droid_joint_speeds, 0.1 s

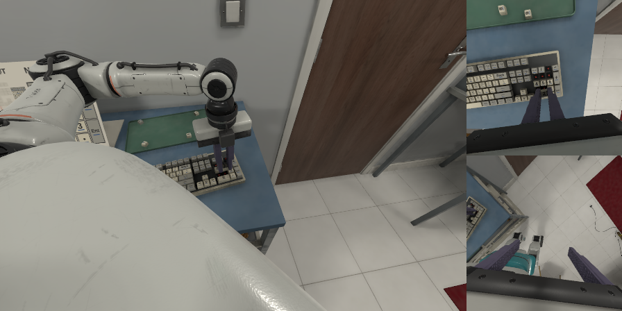R joints 161 40 -116 100 -36 106 -125, 314 -200 1265, 0 0 -100, 0 -100 0, 128. L joints 72 69 -74 125 84 -93 114, 362 289 913, 0 0 -100, 86 -51 0, 17. Torso joints 370. Base. Head 41 49. Camera 129 52 1336, 50 44 -75, 66 -75 0

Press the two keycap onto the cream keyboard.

[0.00, 0.00, 0.00, 0.00, 0.00, 0.00, 0.00, 0.00, 0.00, 0.00, 0.00, 0.00, 0.00, 0.00, 0.00, 0.93, 0.000, 0.000, 0.000, 0.00, 0.00, 0.00]
